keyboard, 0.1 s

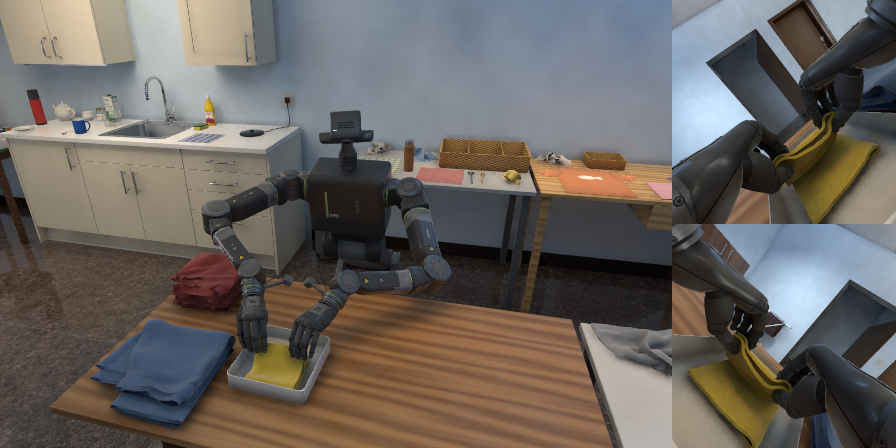R -210 776 913, 9 84 -54, 13 -55 -83, 0, tips 18 38 124, 23 53 126, 4 51 124, -12 47 122, -27 49 110. L -113 776 892, -32 84 -45, 48 55 69, 0, tips 16 -41 123, 21 -57 125, 4 -56 125, -12 -51 122, -28 -53 109. Base. Camera 843, -1 42 91, 100 2 0

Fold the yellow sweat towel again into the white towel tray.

R> f1 w2 L> f1 w2 x1
